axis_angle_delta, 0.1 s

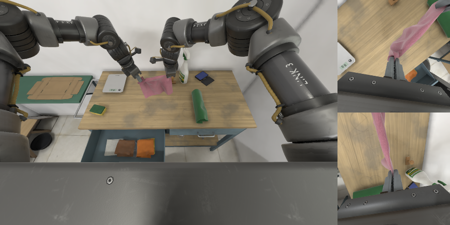R 664 2 1102, 34 7 -94, 92 19 34, 3. L 632 174 1101, 16 -22 -96, -78 -62 1, 3. Base. Head 0 59. Camera 118 0 1573, 52 0 -86, 0 -100 0

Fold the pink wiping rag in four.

right position: 0.0 0.0 0.0; gripper: 0.3
left position: 0.0 0.0 0.0; rotation: 0.58 -0.10 -0.81 0.1; gripper: 0.0
